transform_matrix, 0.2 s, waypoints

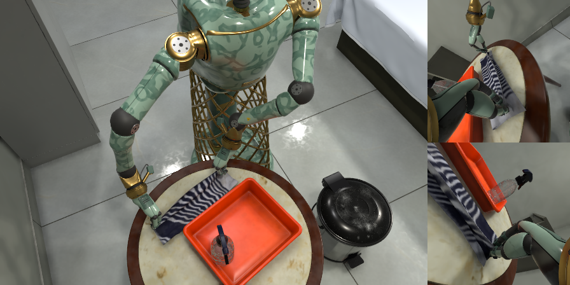R 300 -419 536, 25 -14 -96, 93 29 20, 0, tips 13 36 105, 18 44 106, 3 40 106. L 221 -143 538, 4 11 -99, -47 88 8, 0, tips 16 -35 105, 17 -45 106, 4 -36 105. Camera 768 -386 1607, -52 20 -83, 42 91 -4
right matrix: -0.251 0.935 0.252 0.300 0.946 0.291 -0.139 -0.419 -0.204 0.204 -0.958 0.536; gripper: 0.000; thumb: 0.013 0.036 0.105; index: 0.018 0.044 0.106; middle: 0.003 0.040 0.106
left matrix: -0.879 -0.474 0.038 0.221 -0.468 0.876 0.114 -0.143 -0.087 0.082 -0.993 0.538; gripper: 0.000; thumb: 0.016 -0.035 0.105; index: 0.017 -0.045 0.106; middle: 0.004 -0.036 0.105

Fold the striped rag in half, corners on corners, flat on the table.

right matrix: -0.251 0.935 0.250 0.299 0.946 0.291 -0.141 -0.419 -0.204 0.202 -0.958 0.524; gripper: 0.001; thumb: 0.014 0.049 0.101; index: 0.017 0.035 0.103; middle: 0.004 0.035 0.103
left matrix: -0.882 -0.470 0.022 0.220 -0.465 0.878 0.113 -0.143 -0.073 0.089 -0.993 0.527; thumb: 0.014 -0.048 0.100; index: 0.016 -0.033 0.102; middle: 0.004 -0.034 0.104
